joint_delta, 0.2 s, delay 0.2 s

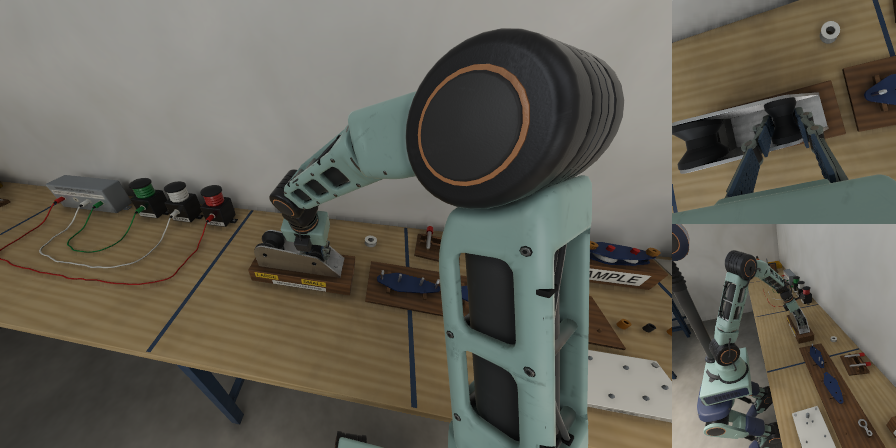R joints -23 24 23 108 -39 40 70, 479 302 106, 38 0 -92, 1 -100 1, 39. Torso joints 269. Base. Camera 4 152 616, 76 15 -64, 20 -98 0

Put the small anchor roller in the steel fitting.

R498501498503496495505462 B500500500
